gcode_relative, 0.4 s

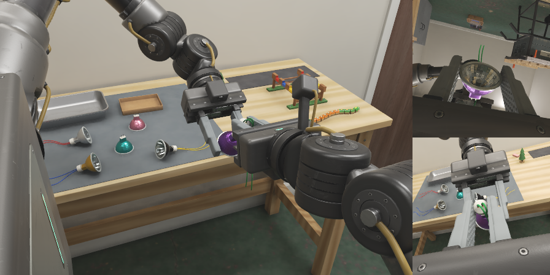R 421 246 269, 0 97 -25, 100 0 0, 16. L 420 293 201, 0 -90 -44, 100 0 -1, 49. Camera 176 -202 584, 31 77 -55, 93 -36 1

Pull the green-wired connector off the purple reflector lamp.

T1 G91 G1 X0.9 Y-0.4 Z0.9 A-1.1 B-0.2 C0.1 S0.4
T2 G91 G1 X-2.9 Y72.0 Z-24.9 A15.0 B9.8 C4.6 S39.2
